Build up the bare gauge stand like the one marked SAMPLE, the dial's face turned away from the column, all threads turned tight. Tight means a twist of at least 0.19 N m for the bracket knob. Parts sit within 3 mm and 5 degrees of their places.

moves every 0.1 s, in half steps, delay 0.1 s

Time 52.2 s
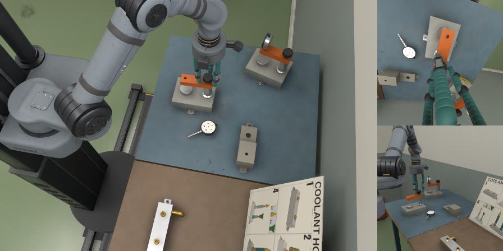C564 R505731405500600500427500569045e469619377

R500500500500388500500
R500500500500384500500
R500500500500384500500
R500500500500384500500
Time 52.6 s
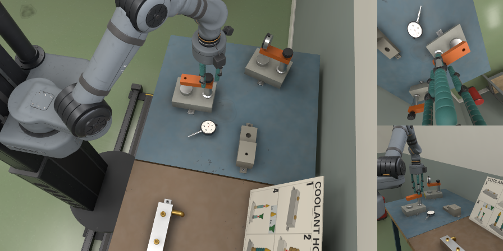C564 R505731405499600499400499492045e469620377

R500500500500384500500
R500500500500384500500
R500500500500384500500
R500500500500386500500
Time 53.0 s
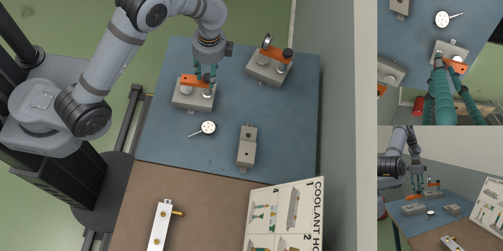C564 R505731405500600499444499417045e469620377

R500500500500386500500
R500500500500384500500
R499500498500384500500
R499500498500384500500
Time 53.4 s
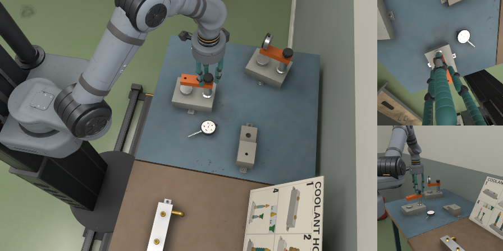C564 R505731405500600499528499404045e469619377

R500500500500384500500
R501500502498384501500
R500500500498386501500
R500500500500386500500
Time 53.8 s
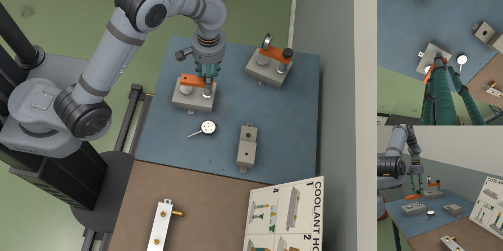C564 R505731405500600499592500461045e469619377

R502500499500384500500
R500500500500384500500
R500500500500384500500
R500500500500384500500
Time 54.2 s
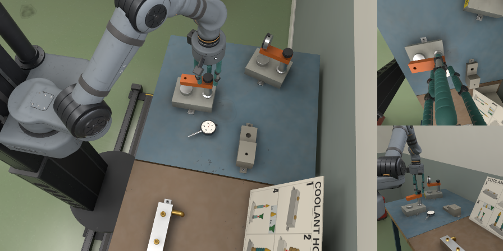C564 R505731405500600500589500546045e469619377

R500500500500386500500
R500500500499386498500
R500500500499384498500e496504495
R500500500500392500480
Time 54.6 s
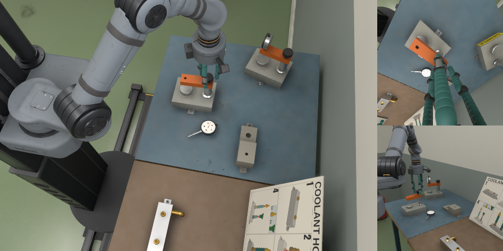C564 R505731405500600500521500598045e469619376

R499500498500436500500
R500500500500488500500
R501500502500548500500
R500500500500594500500
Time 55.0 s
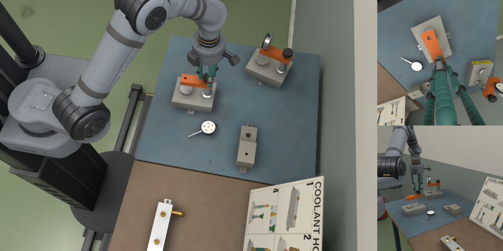C564 R505731404500600500489500599035e469620376

R500500500500612500500
R500500500500616500500
R500500500500618500500
R500500500500616500500
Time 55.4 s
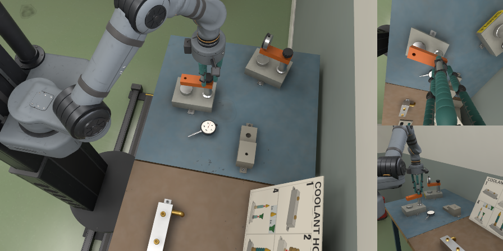C564 R505731405500600500567500574034e469620376

R500500500500616500500
R500500500502616499500
R502500499502616499500e501506497
R502500499501616502500
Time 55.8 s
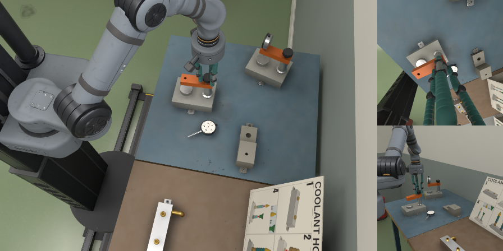C564 R505731405501600499600499495034e469619377

R502500499503616501500
R500500500502616499500
R500500500500614500500
R500500500500614500500
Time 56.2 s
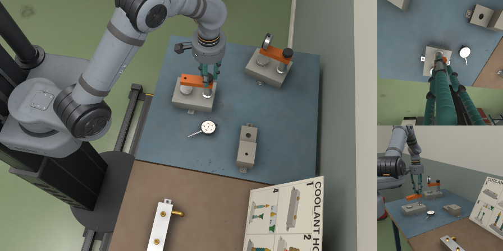C564 R505731405500600499560499420034e469620377

R499500498502616499500
R499500498502616499500
R500500500500616500500e499504496
R500500500500616500500
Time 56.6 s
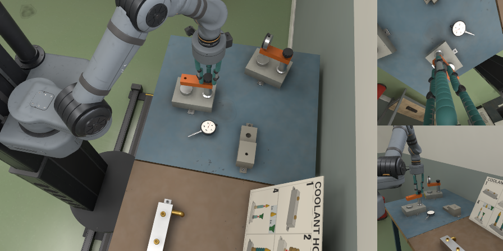C564 R505731405500600499476499403034e469619377

R500500500500616500500
R500500500500616500500
R500500500500616500500
R500500500500616500500
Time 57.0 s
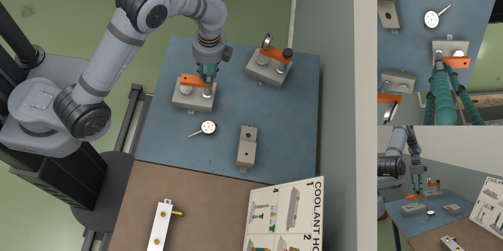C564 R505731405500600499410499457034e469620377

R500500500500616500500
R500500500500616500500
R500500500500616500500
R500500500500608500500
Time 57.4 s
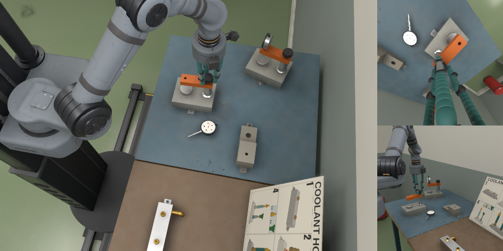C564 R505731405500600499409500542034e470619377

R500500500500566500500
R500500500500522500500
hold
hold
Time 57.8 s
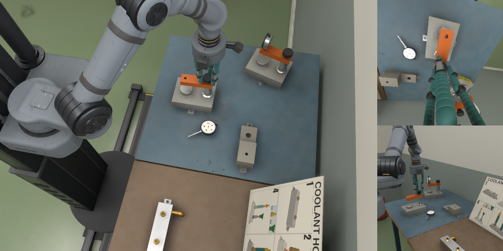C564 R505731405500600499434500575034e470619377

R500500500500498500511
R500500500500490500500
R500500500500450500500
R500500500500406500500
R500500500500386500500
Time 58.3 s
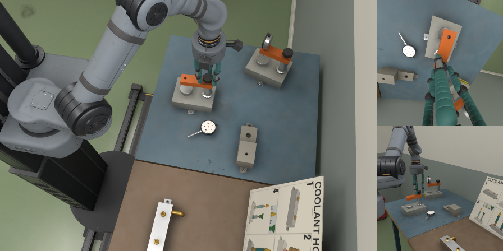C564 R505731405500600499422500563045e470619378

R500500500500384500500
R500500500500384500500e498508494
R500500500500384500500
R499500498500386500500
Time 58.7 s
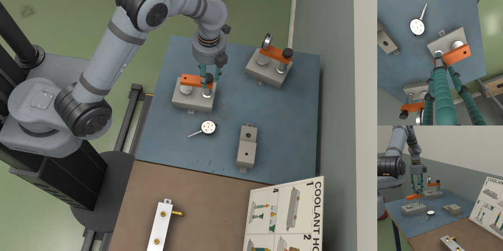C564 R505731405500600499402499480045e469620377

R500500500500386500500
R501500502500384500500
R500500500500384500500
R500500500500384500500
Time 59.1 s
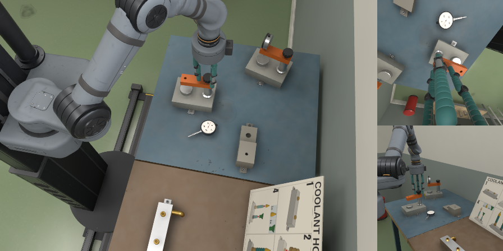C564 R505731405500600499463499407045e469620377

R500500500500384500500
R500500500500384500500
R500500500498384501500
R500500500498384501500
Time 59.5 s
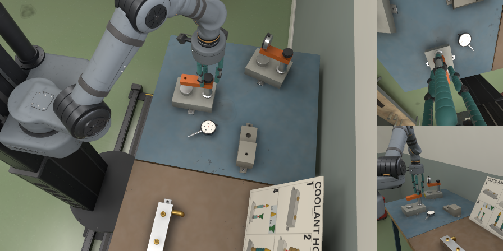C564 R505731405500600499538499408045e469620377

R500500500500386500500
R500500500500386500500
R499500498500384500500
R500500500498384501500
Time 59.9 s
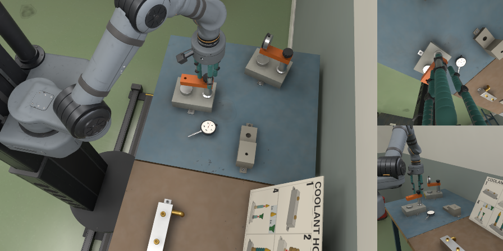C564 R505731405501600500596499471045e469620377

R500500500498384501500
R500500500500384500500
R500500500500384500500
R500500500500386500500
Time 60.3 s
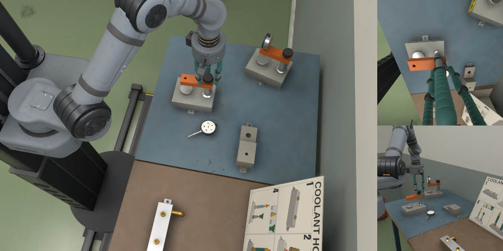C564 R505731405500600500583500556045e469620377

R500500500500386500500
R500500500500384500500
R500500500499392498480
R500500500499436498500
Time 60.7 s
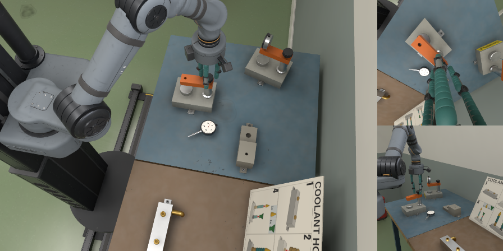C564 R505731405500600500510500600045e469620376

R500500500500488500500
R500500500500548500500e499508496
R500500500500594500500
R500500500500614500500
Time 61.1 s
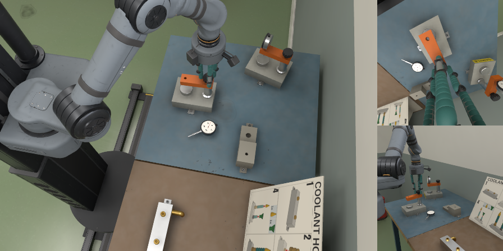C564 R505731405500600500497500600035e469620376

R500500500501616502500
R500500500502616499500
R500500500502616499500
R500500500503616501500
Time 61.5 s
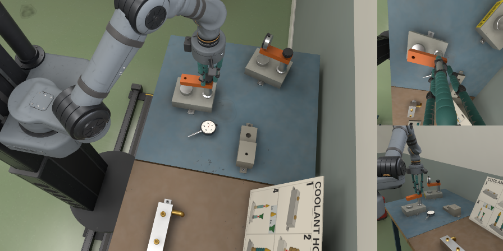C564 R505731405501600499575500567034e469620376

R500500500503616501500
R500500500502616499500
R500500500502616499500
R500500500503616501500
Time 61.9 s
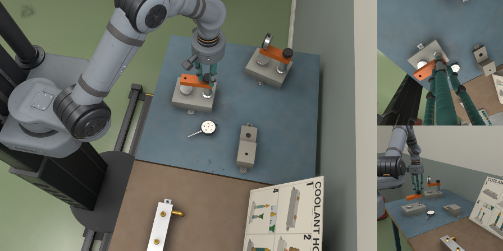C564 R505731405501600499597499474034e469620377

R500500500502616499500
R500500500502616499500
R500500500502616499500
R500500500502614499500e497502492
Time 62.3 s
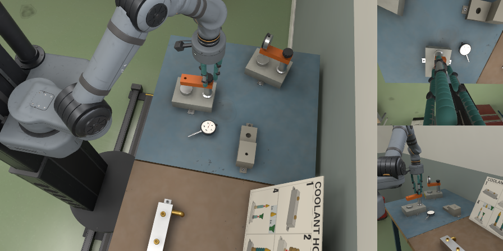C564 R505731405500600498551499414034e469620378

R500500500502614499500
R500500500502616499500
R500500500502616499500
R500500500500616500500
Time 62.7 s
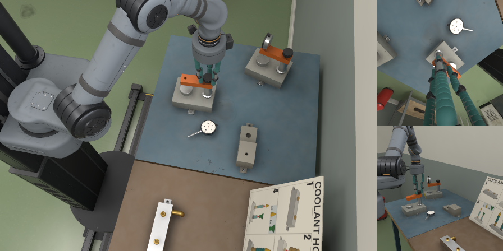C564 R505732405499600499466499406034e470620377

R500500500500616500500
R500500500499616498500
R500500500500616500500
R500500500500616500500
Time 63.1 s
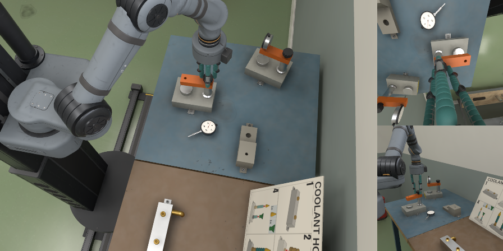C564 R505732405499600499406499467034e470620377

R500500500500616500500e499504496
R500500500500616500500
R500500500500608500500
R500500500500566500500
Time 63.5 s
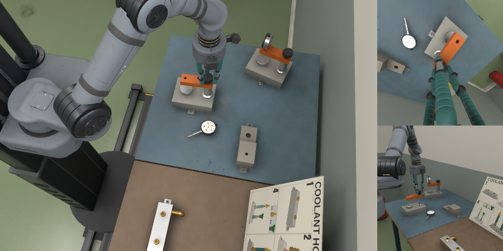C564 R505732405500600500415500552034e470620377

R500500500500522500500
R500500500500504500500
hold
R500500500500500500511
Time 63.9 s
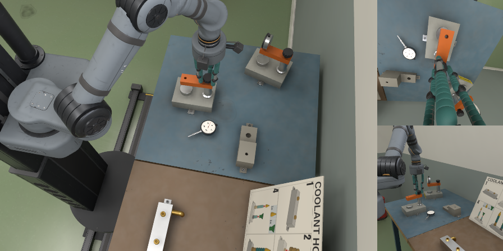C564 R505732405500600500433500575034e470620377

R500500500500498500500
R500500500500488500500
R500500500500450500500
R500500500500408500500
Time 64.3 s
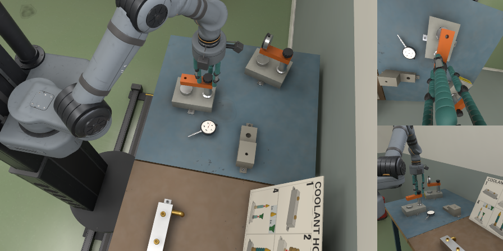C564 R505732405500600500427500568045e470620377

R500500500500390500500
R500500500500386500500
R500500500500386500500
R500500500500386500500
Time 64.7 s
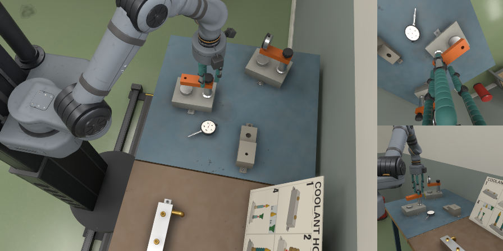C564 R505732405499600499400499503045e470620377

R500500500500386500500
R500500500500386500500
R500500500500386500500
R500500500500386500500
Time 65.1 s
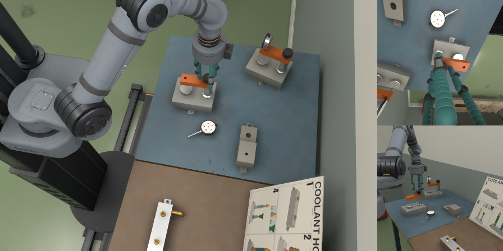C564 R505732405500600499433499426045e470620377

R500500500500386500500
R500500500500386500500
R499500498500388500500
R499500498500388500500
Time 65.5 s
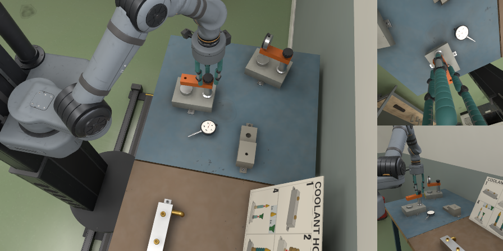C564 R505732405500600499514499401045e469620377

R500500500500386500500
R500500500500394500480
R500500500500436500500
R502500499498488501500
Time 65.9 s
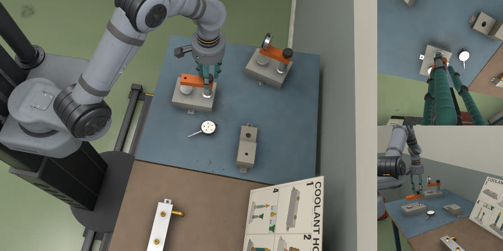C564 R505732404500600500583499444045e469619377

R503500501498546501500
R500502500500590500500e499506496
R500502500502608499500
R500502500500610500500
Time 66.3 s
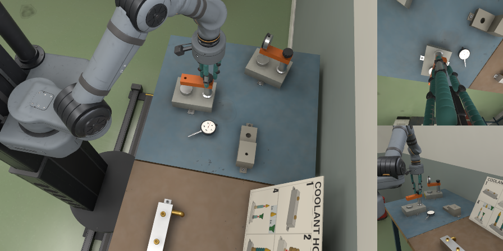C564 R505732405500600499566499425034e469620377

R500502500500610500500
R500502500500610500500
R500502500500610500500
R500502500502610499500
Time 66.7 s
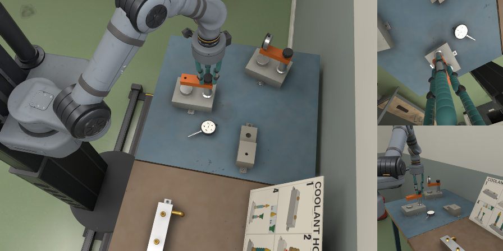C564 R505732405500600499488499401033e469620377

R500502500502610499500
R500502500500610500500
R500502500500608500500
R500502500500604500500
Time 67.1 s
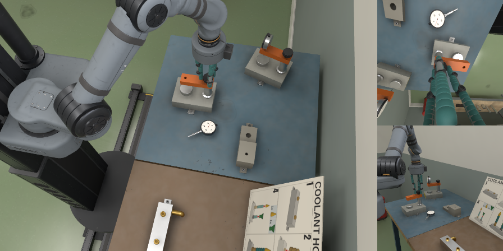C564 R505732405500600499418499442034e470620377

R500502500500582500500
R500502500500558500500
R500502500500546500500e499504496
R500502500502544499500
